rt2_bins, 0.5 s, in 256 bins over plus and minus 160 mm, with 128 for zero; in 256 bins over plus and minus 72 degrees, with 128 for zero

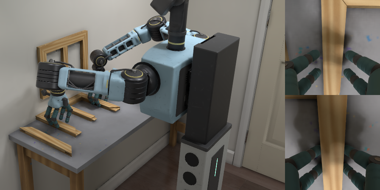R 506 -118 15, -1 0 -100, 1 -100 0, 29, tips 19 -22 130, 19 23 130, -19 23 130, -19 -23 130. L 507 147 30, 0 0 -100, 0 -100 0, 41, tips 18 29 130, 19 -29 131, -19 -29 131, -19 28 131. Base. Camera -636 1265 967, 49 -75 -45, -82 -56 5

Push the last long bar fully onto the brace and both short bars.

0 128 128 128 128 128 128 223 128 128 128 128 128 128 128 128 128 128 128 128 134 149 150 127 128 205 132 128 128 128 128 128 128 128 129 128 128 128 128 128 128 128
